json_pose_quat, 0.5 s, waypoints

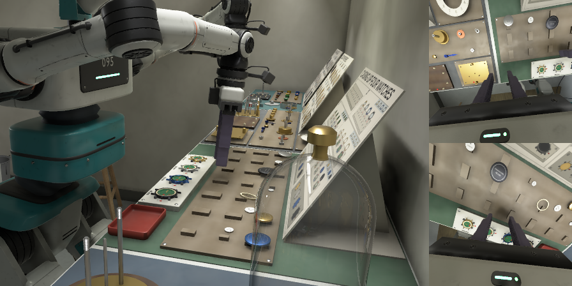R 424 25 48, -7 -8 -99, 37 -93 5, 48. L 370 291 143, 0 0 -100, 8 -100 0, 40. Base. Camera 675 -837 332, -29 92 -27, 95 31 4
{"right": {"position": [0.424, 0.025, 0.048], "rotation": [0.031, 0.981, 0.185, -0.042], "gripper": 0.048}, "left": {"position": [0.370, 0.291, 0.143], "rotation": [0.001, -0.999, -0.042, 0.000], "gripper": 0.040}, "base": [0.000, 0.000, 0.000]}

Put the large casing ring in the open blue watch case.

{"right": {"position": [0.522, -0.068, 0.048], "rotation": [0.060, 0.928, 0.354, -0.098]}, "left": {"rotation": [0.001, -0.999, -0.043, 0.002]}}
